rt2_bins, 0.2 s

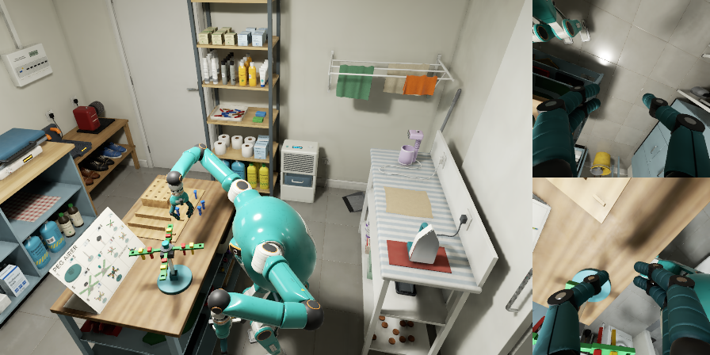R 370 -238 1055, -2 0 -100, -98 -22 2, 34, tips 0 -26 145, 12 26 147, -12 25 147. L 295 465 1042, 1 1 -100, 16 99 1, 59, tips 0 39 145, 12 -37 146, -12 -37 146. Base. Camera 322 1119 2201, -23 -78 -58, -96 29 -2

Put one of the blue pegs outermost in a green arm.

0 116 95 114 127 127 129 185 128 128 128 128 128 128 128 128 128 128 128 128 128 128 128 134 128 128 128 128 128 128 128 128 128 128 128 128
